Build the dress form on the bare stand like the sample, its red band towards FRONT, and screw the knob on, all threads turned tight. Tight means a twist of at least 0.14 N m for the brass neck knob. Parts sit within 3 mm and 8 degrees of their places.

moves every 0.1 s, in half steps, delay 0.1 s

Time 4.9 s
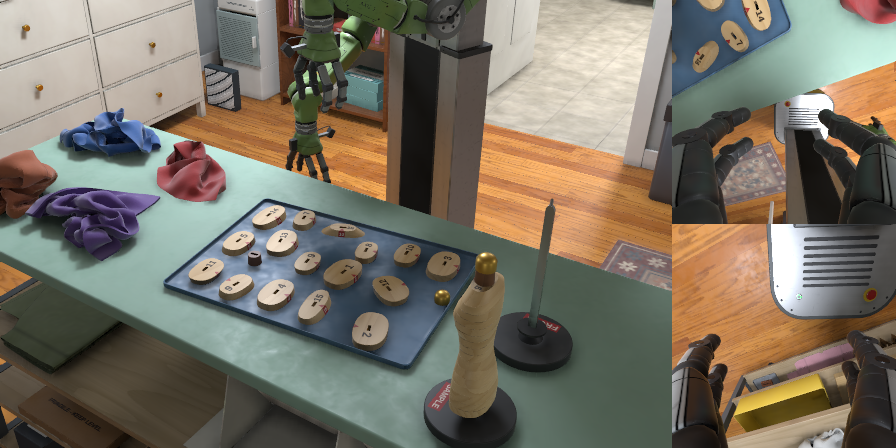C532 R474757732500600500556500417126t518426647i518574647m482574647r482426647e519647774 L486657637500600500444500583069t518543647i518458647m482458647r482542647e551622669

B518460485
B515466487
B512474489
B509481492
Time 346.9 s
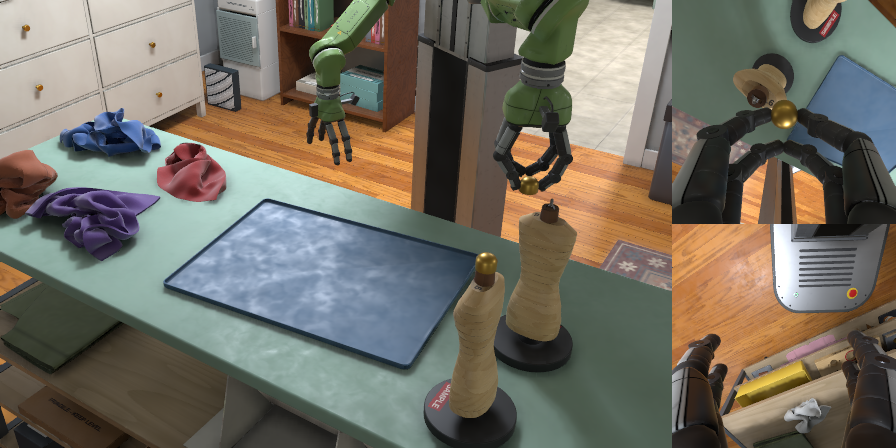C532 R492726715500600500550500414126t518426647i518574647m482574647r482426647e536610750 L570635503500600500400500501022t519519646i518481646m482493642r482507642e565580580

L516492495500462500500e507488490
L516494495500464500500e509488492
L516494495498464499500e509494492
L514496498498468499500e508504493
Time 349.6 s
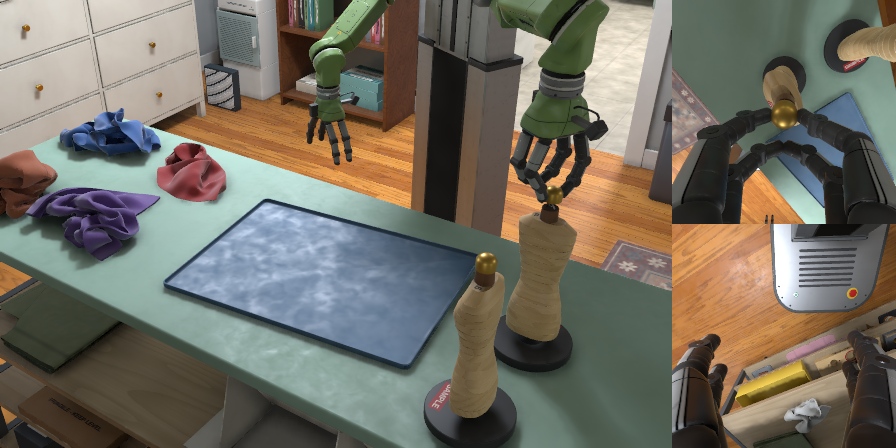C532 R492726715500600500550500414126t518426647i518574647m482574647r482426647e535609750 L576638501500600501410500457022t519519646i518481646m482494642r482506642e568580577

L500498503t500483493i501525489m500511495r500489495
L500502503t500482492i501527488m500513494r500488494
L500506503t500480492i501528487m500514493r500486493
L500508503i501528488
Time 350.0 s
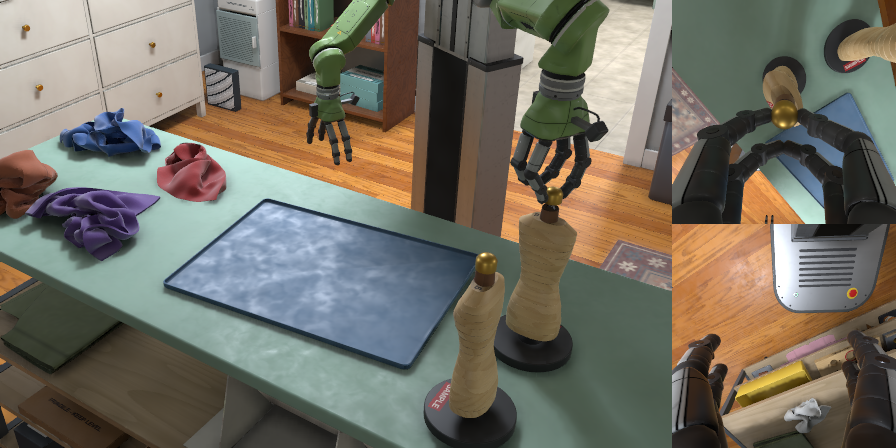C532 R492726715500600500550500414126t518426647i518574647m482574647r482426647e535609750 L576639501500600501410500457021t519519646i518482646m482495642r482506642e568580577

L500506503i501527488r500487494
L500502503t500481492i501527488m500512494
Lt500482493i501526489r500488495
Li501526489m500511495r500489495
L502502504500512500500t500483493i501525489
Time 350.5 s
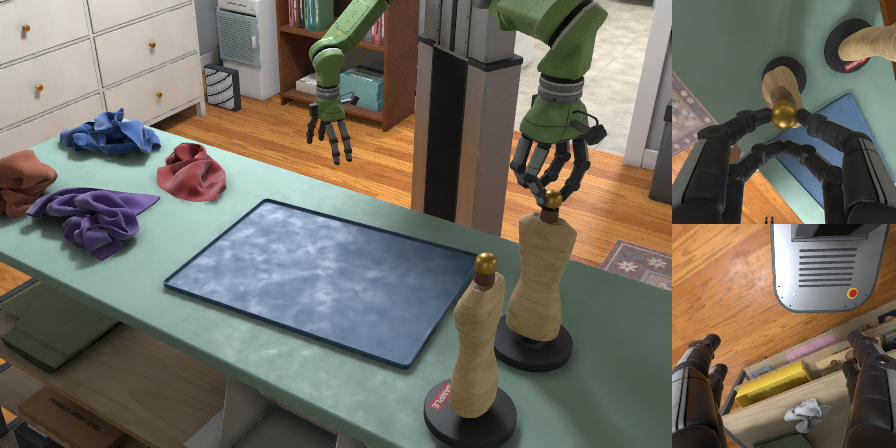C532 R492726715500600500550500414126t518426647i518574647m482574647r482426647e535609750 L576640501500600500410500457021t518518646i518482646m482495642r482506642e568581577

L506502505500536500500i501524490m500510495r500490495
L511502506500564500500i501524490
L515502504500592500500t500484494i501523491m500509496r500491496
L519502502500608500500i501523491e509518495
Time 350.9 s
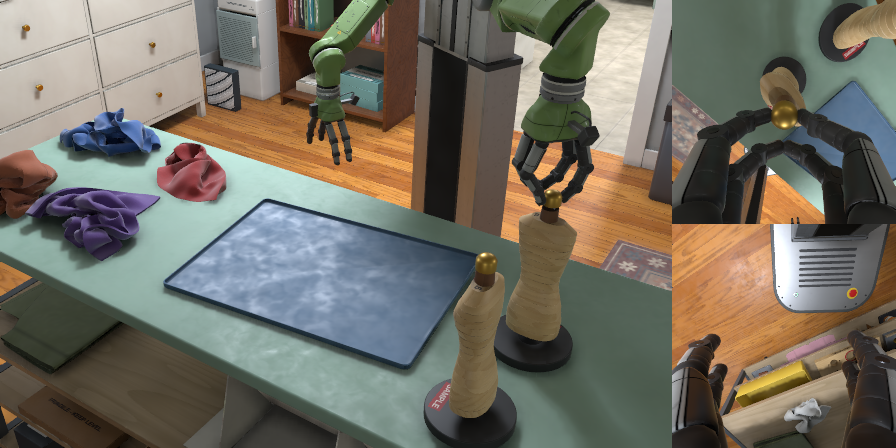C532 R492726715500600500550500414126t518426647i518574647m482574647r482426647e535609750 L577640501500600500402500482021t518519646i518482646m482494642r482506642e569582578

L520502497500614500500i501523491e510518490
Re498498499 L518502493500616500500i501522491e510514487
R500500503 L515502491500614500500t500484494i501522491m500508496r500492496e508506486
L511502489500614500500i501521491e508500483
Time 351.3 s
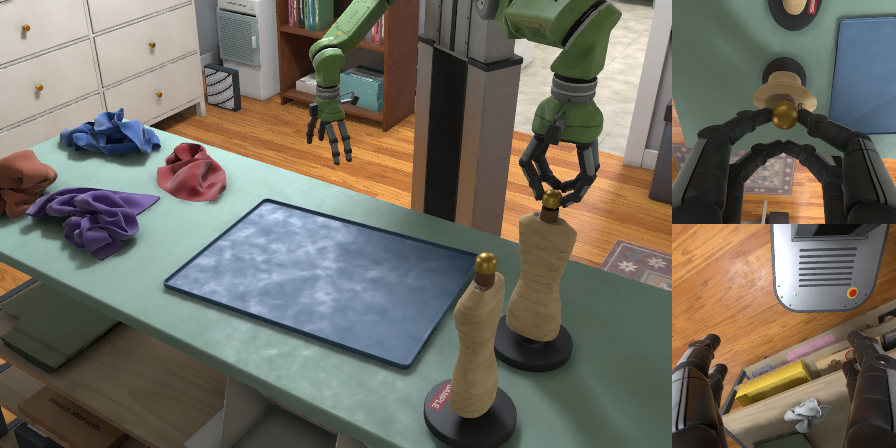C532 R492726715500600500550500414126t518426647i518574647m482574647r482426647e536610750 L581640500500600500421500561021t518519646i518482646m482494642r482506642e571586576

Re498498499 L508502486500614500500i501521492e505502481
L505502484500614500500t500485494i501521492
L501502483498614499500i501521492r500493496
L497502485498612499500i501521492
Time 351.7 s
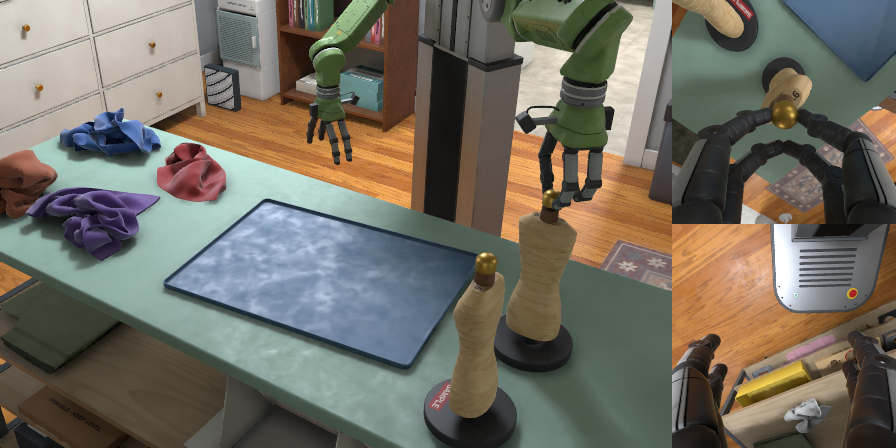C532 R492726715500600500550500414126t518426647i518574647m482574647r482426647e535609750 L583640497499600500496500600021t518519646i518482646m482494642r482506642e572585572

L493502487498612499500
L490502487500614500500t500484494i501522491r500492496
L487502490500614500500
L485500493498614499500i501523491m500509496r500491496
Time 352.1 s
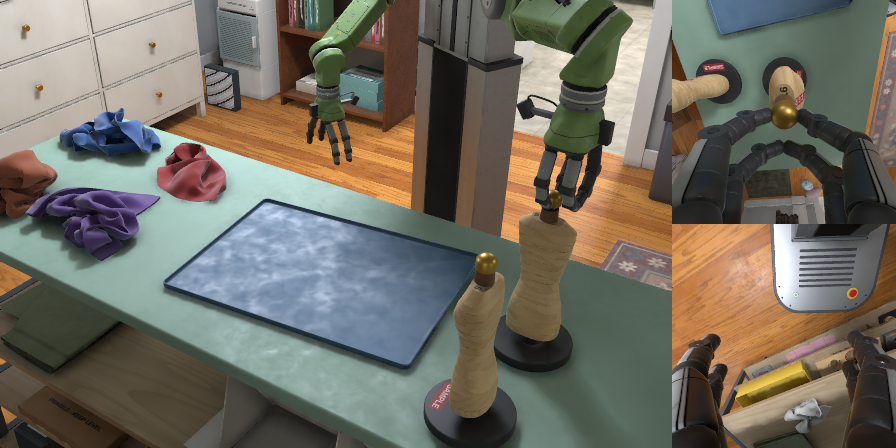C532 R492726715500600500550500414126t518426647i518574647m482574647r482426647e535609750 L581640493500600500573500569021t518519646i518482646m482494642r482506642e572583569

L482500497498612499500
L482500501498612499500
L484500505500614500500i501522491m500508496
L484500508500614500500
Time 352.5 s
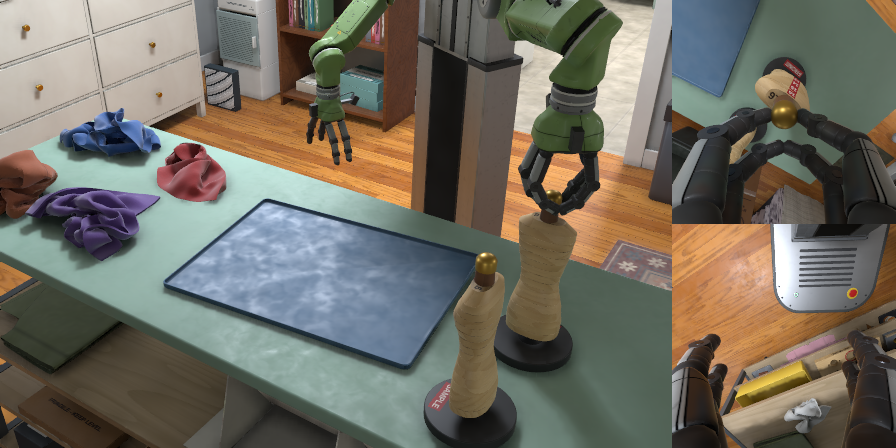C532 R492726715500600500550500414126t518426647i518574647m482574647r482426647e535609750 L578640492500600500599500490021t518519646i518481646m482494642r482506642e569583568

L485500513499614502500
L488500516499614502500t500486495i501522492m500507497r500493497
L491500518500614500500i501521492
L494500521500614500500
